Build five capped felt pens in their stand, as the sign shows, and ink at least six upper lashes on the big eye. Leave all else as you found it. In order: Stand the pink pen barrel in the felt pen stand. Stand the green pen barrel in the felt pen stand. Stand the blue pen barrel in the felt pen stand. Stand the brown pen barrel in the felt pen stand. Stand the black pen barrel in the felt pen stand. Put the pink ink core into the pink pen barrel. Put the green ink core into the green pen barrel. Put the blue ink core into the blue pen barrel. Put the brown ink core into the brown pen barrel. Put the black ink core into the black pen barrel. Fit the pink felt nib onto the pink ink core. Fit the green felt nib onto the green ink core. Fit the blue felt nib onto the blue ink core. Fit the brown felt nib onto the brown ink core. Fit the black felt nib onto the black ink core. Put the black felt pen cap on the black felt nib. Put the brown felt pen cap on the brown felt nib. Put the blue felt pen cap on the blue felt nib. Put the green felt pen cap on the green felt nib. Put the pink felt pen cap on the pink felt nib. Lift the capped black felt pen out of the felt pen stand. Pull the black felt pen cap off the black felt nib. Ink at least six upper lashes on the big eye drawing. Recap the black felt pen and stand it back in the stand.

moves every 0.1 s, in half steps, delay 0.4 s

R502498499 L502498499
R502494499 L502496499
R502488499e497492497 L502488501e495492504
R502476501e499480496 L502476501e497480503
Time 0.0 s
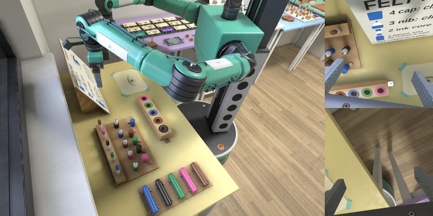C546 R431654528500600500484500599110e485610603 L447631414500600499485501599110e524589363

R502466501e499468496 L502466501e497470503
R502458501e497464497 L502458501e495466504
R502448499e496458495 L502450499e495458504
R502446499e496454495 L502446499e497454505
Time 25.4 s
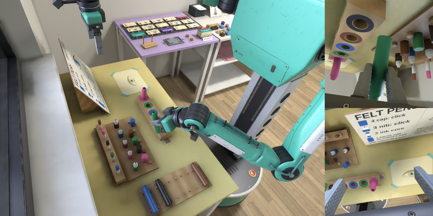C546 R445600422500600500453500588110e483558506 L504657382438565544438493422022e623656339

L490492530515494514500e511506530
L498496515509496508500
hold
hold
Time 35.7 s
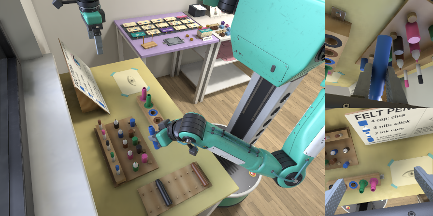C546 R445601422500600500453500588110e483558506 L503658364446575539435491425022e617652331

L504490557526490526500e544520556
L505490551524492524500
L505492536518494518500
L502494520512496511500
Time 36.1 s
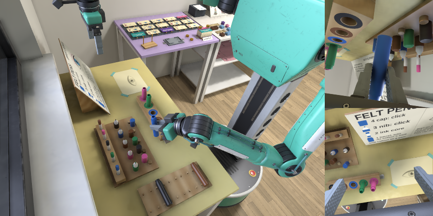C546 R445600422500600500453500588110e483558506 L503656376431555547441495419022e627658343

L503498510
hold
hold
hold
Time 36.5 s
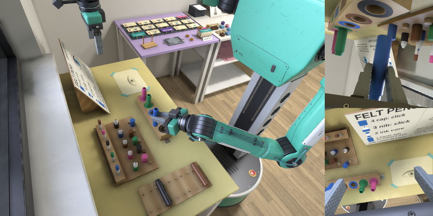C546 R445600422500600500453500588110e483558506 L504654386421536550446500416022e636662354

L501498523
L496502549
L493504573
L492506584
L494508573
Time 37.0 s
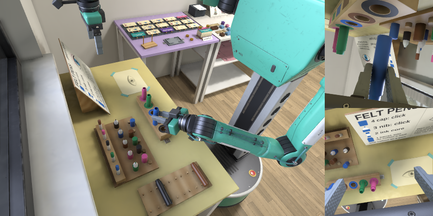C546 R445601422500600500453500588110e483558506 L504654386421534550446500416022e637662355

L496510551e493500531
L499516525
L500522508
L502526501
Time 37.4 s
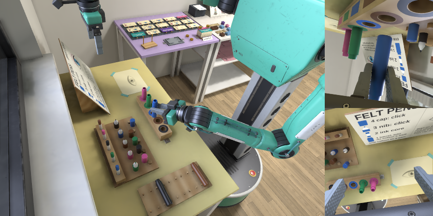C546 R445601422500600500453500588110e483558506 L502655401421534550446500416022e635663366

L504530499
L504534501
L504536499
L504524499
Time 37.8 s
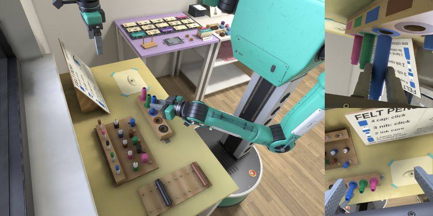C546 R445601421500600500453500588110e483558506 L501659408421534550447500416022e635663371

L504508499502500499500
hold
hold
L502498499500500500500
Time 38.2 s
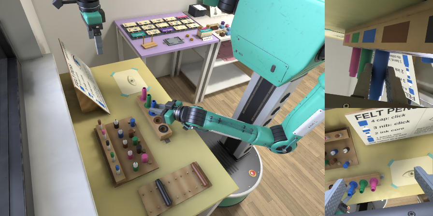C546 R445601422500600500453500588110e483558506 L501667408420534550447500415022e637663370

hold
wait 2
L502498499500500500518
hold
hold
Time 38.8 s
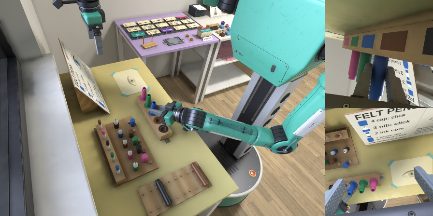C546 R445601422500600500453500588110e483558506 L501667408420533550447500415022e637663370

hold
L504496499
L520492490
L541486475499500498500
L560482457494504493500
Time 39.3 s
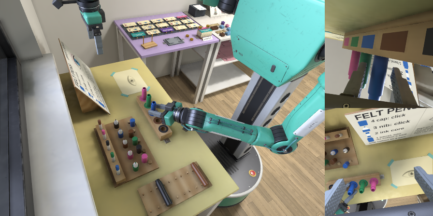C546 R445601422500600500453500588110e483558506 L501668408420534550447500415040e637663370

L567482445485506486500
L558490443477508480500e514496448
L541500450474510476500
L531506455472510475500
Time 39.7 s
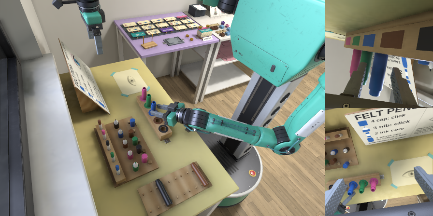C546 R445601422500600500453500588110e483558506 L505666405421534550447500415040e640663369

L527510458472510475500
L527508457472510475500
L529508456473510473500
L529506456473510473500e459486447
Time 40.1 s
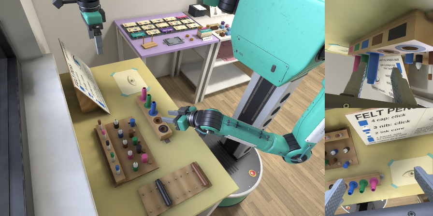C546 R445600421500600500453500588110e483558506 L517664394429552548442495419040e645663358

L529506456472510475500
L528506454472510475500
L528504454474510474500
L528504454473510473500
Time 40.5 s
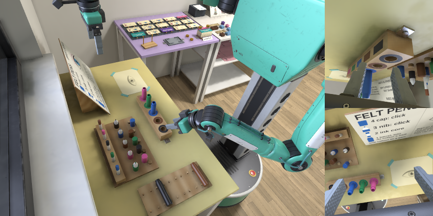C546 R445601422500600500453500588110e483558506 L522667385444573539435491425040e639661349

L528504454471510473500
L529504456472510475500
L529504456474510474500e466478462
L530504454474510474500
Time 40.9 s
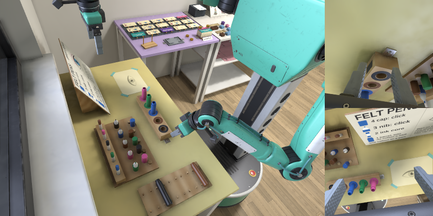C546 R445601422500600500453500588110e483558506 L528668375462589526428489432040e631658339

L529502452472510475500
L528500454474510474500e465468454
L526500455473510473500e452434410
L526500453474510474500e444406387
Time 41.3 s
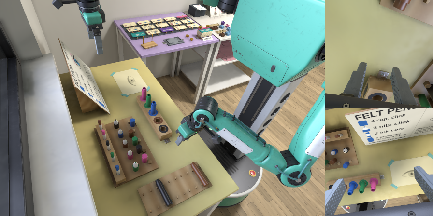C546 R445601422500600500453500588110e483558506 L534669365482598508421490440040e624654332

L528500452474510474500e444398398
L526498461479508479500e454416428
L521496471485504484500e464436455
L512498484491502492500e479464477
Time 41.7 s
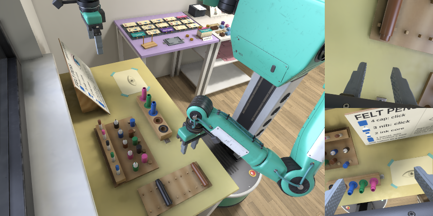C546 R445600422500600500453500588110e483558506 L539670356501599488415494448040e616645319

hold
hold
hold
L510506485
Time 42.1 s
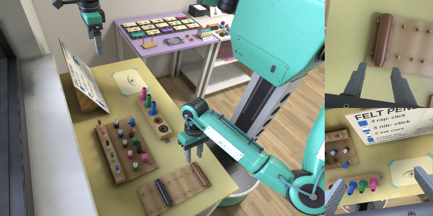C546 R445601422500600500453500588110e483558506 L544670347515595471412500453040e607627302

L518516470
L523528464
L519534467500500500500
L513534475
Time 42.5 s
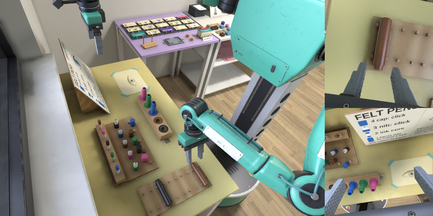C546 R445601422500600500453500588110e483558506 L544670346516594470411500454040e606625301

L510530485
L507518494
hold
hold
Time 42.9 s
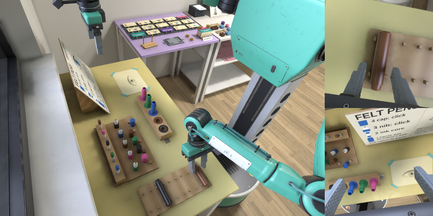C546 R445600421500600500453500588110e483558506 L548677339516594470412500453040e612626298

L502498499500500500460
hold
hold
hold
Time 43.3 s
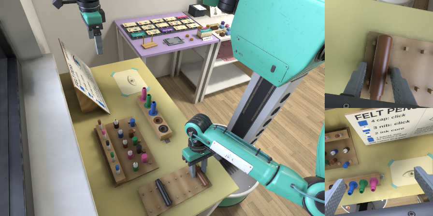C546 R445601422500600500453500588110e483558506 L549680337516594470412500453040e615626298

L502494499
L500472500e491488492
L497450503503498503500e490482488
L488446516512494511500e500488492
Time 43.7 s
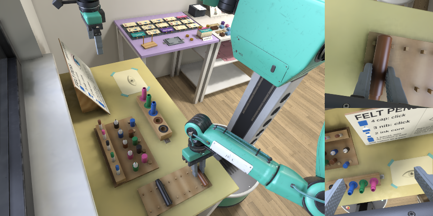C546 R445601422500600500453500588110e483558506 L549680337516594470412500453022e615626298

L478454525520492519500e509498495
L472468531526492524500e516504497
L470482532528490525500e521510500
L470488532528490525500
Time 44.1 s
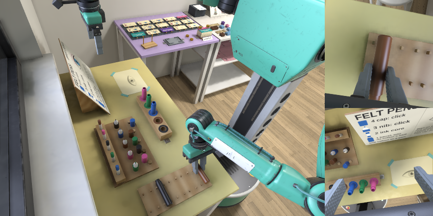C546 R445601422500600500453500588110e483558506 L548673338514595472412499452022e614624296

L470490532527490527500
L470492532527490527500
L470490532526490526500
L470488532526490526500
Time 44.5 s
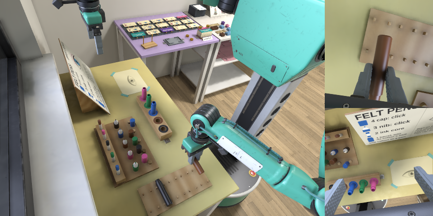C546 R445601422500600500453500588110e483557506 L542667345499600491416494446022e617625296

L470488532526492526500
L470488532526492526500e528518508
L471486529526490526500e526518511
L471486529526490526500e528522517
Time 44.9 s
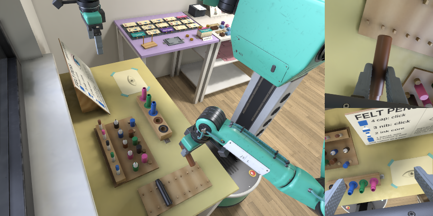C546 R445600422500600500453500588110e483558506 L535665352480597510422491438022e623629297

L470486532526490526500e531538533
L470484532527490527500e531550549
L471486529526490526500e531548549
L471484529526490526500e530550560
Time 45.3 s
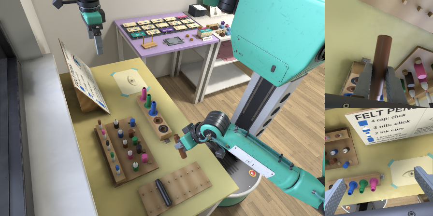C546 R445601422500600500453500588110e483558506 L528663358461588527428490431022e629633300

L471484528526490526500e527546563
L471484528526490526500e524536553
L473484527526490526500
R502498499 L473484527526490526500
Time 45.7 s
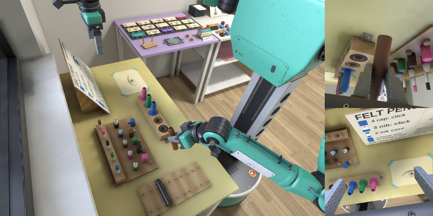C546 R445600422500600500453500588110e483558506 L521660365444572540435491424020e635642308

L474482526526492526500
L481486520521494521500
L488488514515494514500
L493494506
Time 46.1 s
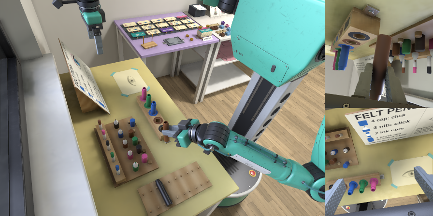C546 R445601422500600500453500588110e483558506 L514657371429552548442496419020e641650320

hold
L502498499501500502500
hold
hold
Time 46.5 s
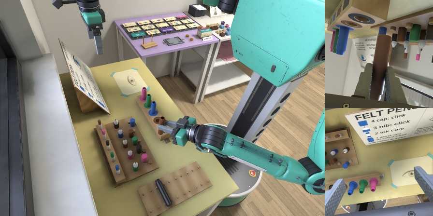C546 R445600422500600500453500588110e483558506 L510654375421535550446500416020e643654327

L501498525499500498500
L496502551
L493504575498500499500e480528573
L492506586497500497500e482532599
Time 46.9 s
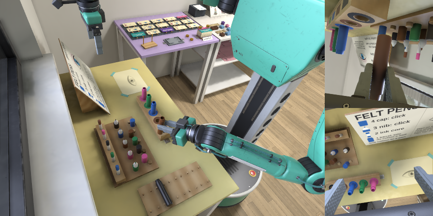C546 R445600421500600500453500588110e483558506 L510654375420534550447500415020e643654328

L495506575e486528600
L498510551e495518581
L501516525e499508546
L500520508500500500500
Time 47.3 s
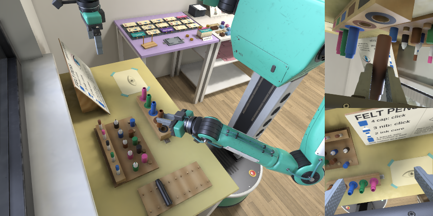C546 R445601421500600500453500588110e483558506 L508655387421536550446500416020e641658337

L502526501
L502530499
L504538501
L504538499
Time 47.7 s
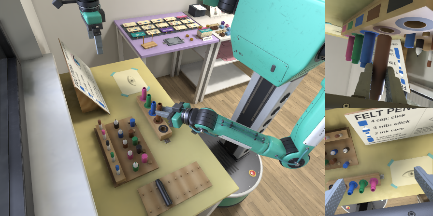C546 R445600422500600500453500588110e483558506 L507658396421537550447500415020e640662354

L504522499
hold
hold
L504500501499500498520
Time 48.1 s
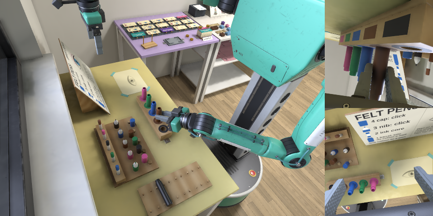C546 R445601421500600500453500588110e483558506 L507665396421537549447500415020e641662354

hold
hold
L502498499
L512492492
L532482480
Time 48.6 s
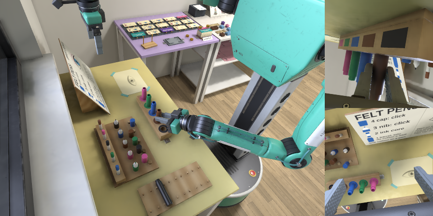C546 R445601422500600500453500588110e483558506 L507667396421537549447500415020e642662354

L545478462497502497500
L548480444488506489500e520488442
L538488437480508481500e497484432
L516498441474510476500e469482436
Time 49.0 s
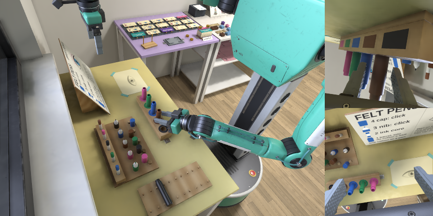C546 R445601422500600500453500588110e483558506 L508667396422537549447500415040e643662354

L501504448474510476500e450482444
L495508449472510475500
L493508450472510475500
L493508450474510474500
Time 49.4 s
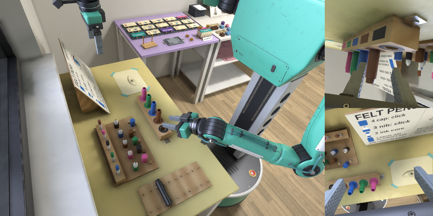C546 R445600421500600500453500588110e483558506 L517664385426547548444497417040e647660343

L496508451474510474500
L496508451474510474500
L495506449472510475500
L493506450472510475500
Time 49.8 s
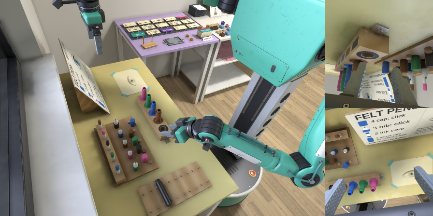C546 R444601422500600500453500588110e483558506 L516665374440569541437492423040e636656332

L493504450474510474500e440462466
L495504449474510474500
L497504449474510474500
L495504447472510475500
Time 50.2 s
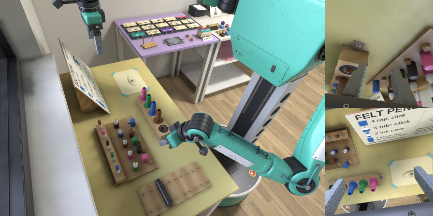C546 R445601422500600500453500588110e483558506 L515668364458586529430490430040e624650324

L495502447472510477500
L495502449474510476500
L497502447474510474500
L497500447474510474500
